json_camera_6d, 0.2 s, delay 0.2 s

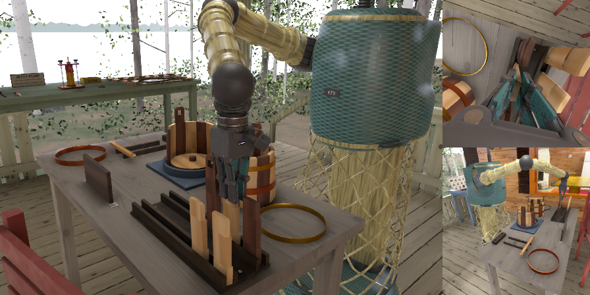R 25 95 773, 1 94 33, -78 22 -59, 11. Base. Camera 1271, 1 -95 -32
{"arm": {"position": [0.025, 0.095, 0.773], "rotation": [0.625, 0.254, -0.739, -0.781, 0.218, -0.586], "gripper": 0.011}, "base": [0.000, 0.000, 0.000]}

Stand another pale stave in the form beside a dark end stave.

{"arm": {"position": [0.025, 0.063, 0.762], "rotation": [0.625, 0.254, -0.738, -0.781, 0.218, -0.586], "gripper": 0.000}, "base": [0.000, 0.000, 0.000]}
